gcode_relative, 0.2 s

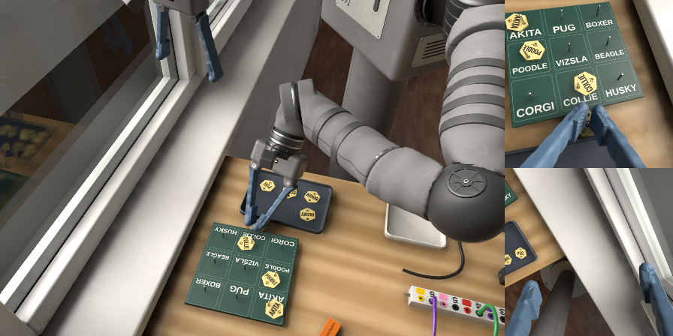R 491 0 1087, 0 0 -100, 54 -84 0, 124. L 457 261 868, 47 30 -83, 53 -85 0, 4. Camera 642 687 1532, -26 -62 -74, -92 39 0

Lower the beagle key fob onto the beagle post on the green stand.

T2 G91 G1 X-0.1 Y0.0 Z-2.3 A0.0 B0.0 C0.0 S6.9
